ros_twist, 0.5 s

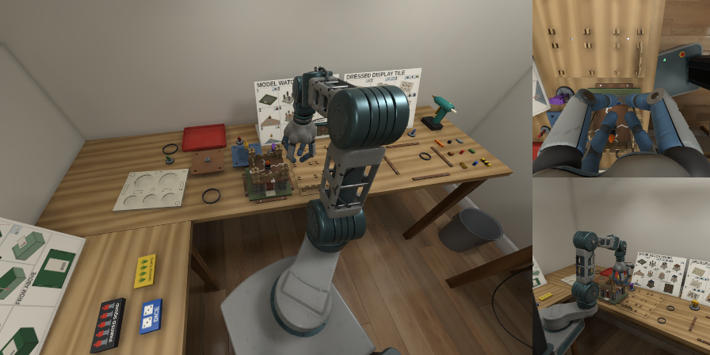R 458 -235 164, 0 0 -100, -46 89 0, 25, tips 0 -22 158, 22 0 157, 0 22 157, -22 0 158. Base. Camera 8 127 706, 57 -30 -76, -46 -89 0

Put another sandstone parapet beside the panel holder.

twist: {linear: {x: 0.168, y: 0.124, z: 0.017}, angular: {x: 0.00, y: 0.00, z: 0.00}}
gripper: {position: 0.025}
thumb: {thumb_x: 0.000, thumb_y: 0.000, thumb_z: 0.000}
index: {index_x: 0.000, index_y: 0.000, index_z: 0.000}
middle: {middle_x: 0.000, middle_y: 0.000, middle_z: 0.000}
ring: {ring_x: 0.000, ring_y: 0.000, ring_z: 0.000}
cmd_vel: {linear: {x: 0.000, y: 0.000}, angular: {z: 0.000}}
